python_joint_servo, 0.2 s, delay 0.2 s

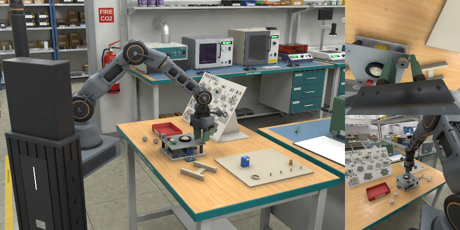R joints 58 40 91 0 49 141, 329 -431 87, 0 0 -100, -32 -95 0, 35. Torso joints 464. Base. Camera -1088 -962 666, 86 41 -30, 43 -90 0
arm.servo_j([1.012, 0.691, 1.586, 0.000, 0.860, 2.453])
arm.gripper.move(0.035)
torso.move(0.464)
base.move(0.000, 0.000, 0.000)

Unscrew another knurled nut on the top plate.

arm.servo_j([1.012, 0.692, 1.587, 0.000, 0.856, 2.453])
arm.gripper.move(0.015)
